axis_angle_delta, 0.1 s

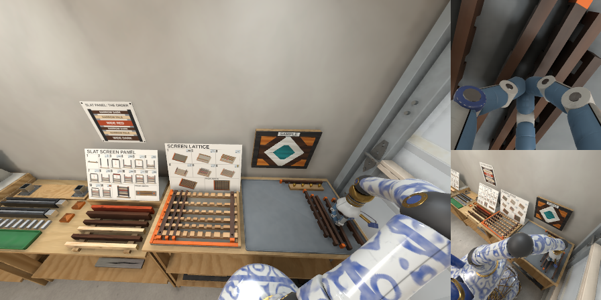R 418 -360 58, -1 1 -100, 7 100 1, 0, tips 0 -8 147, 7 3 147, -6 3 147. Base. Camera 27 154 748, 80 3 -60, 4 -100 0

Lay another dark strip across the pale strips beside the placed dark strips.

position: 0.0 -1.0 -0.6; rotation: -0.77 -0.30 -0.57 0.6; thumb: 0.0 0.3 -0.2; index: -0.5 -0.3 -0.3; middle: 0.6 -0.4 -0.3
base: 0.0 0.0 0.0
